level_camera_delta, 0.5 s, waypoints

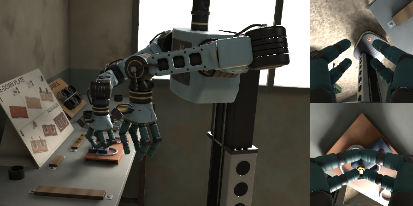R -171 511 1334, 0 100 0, -64 0 77, 0, tips 19 -7 108, 19 6 108, -19 10 110, -19 -11 110. L -25 375 987, 1 100 -1, -70 1 72, 33, tips 19 25 131, 19 -25 131, -19 -25 131, -19 25 131. Base. Camera 546, 1 24 97, 100 -4 0

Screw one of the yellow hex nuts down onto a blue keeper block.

R498500501500509500500t500502499i500498498m500494496r500507496 L500500500500500500501t500500500i500500500m500499500r500500500 B500500500
